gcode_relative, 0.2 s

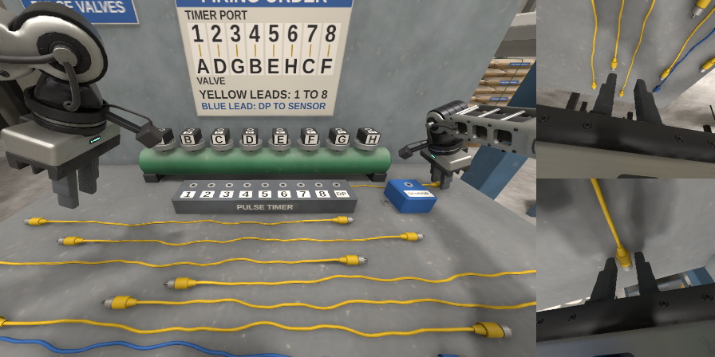R 595 -503 21, 9 -42 -90, 100 1 9, 26. L 368 296 149, 0 42 -91, -100 -1 0, 26. Base. Head 0 32. Camera 130 0 326, 84 0 -54, 0 -100 0

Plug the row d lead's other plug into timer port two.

T1 G91 G1 X0.5 Y-0.2 Z-1.3
